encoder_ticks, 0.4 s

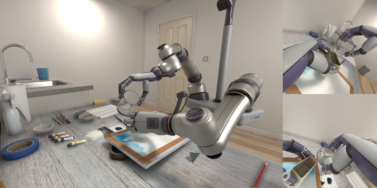R joints -35 69 42 103 -48 -99, 716 131 193, 44 -1 -90, 88 -19 43, 70, tips 16 9 137, 27 95 138, 6 95 138, -15 90 134. L joints 23 75 37 -123 -77 138, 688 206 126, -29 -88 -38, -95 33 -3, 73, tips 21 -23 140, 28 -114 137, 6 -110 138, -17 -112 134. Camera 903 674 337, -39 -90 -21, -92 40 -1
1647,2828,2529,3217,1500,923,70,16,9,137,27,95,138,6,95,138,-15,90,134,2312,2899,2472,654,1174,3624,73,21,-23,140,28,-114,137,6,-110,138,-17,-112,134

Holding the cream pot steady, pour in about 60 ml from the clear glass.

1676,2798,2572,3247,1553,958,55,19,41,132,26,77,136,5,84,137,-15,90,134,2304,2876,2529,695,1245,3606,58,22,-40,138,27,-110,138,5,-102,138,-18,-112,134
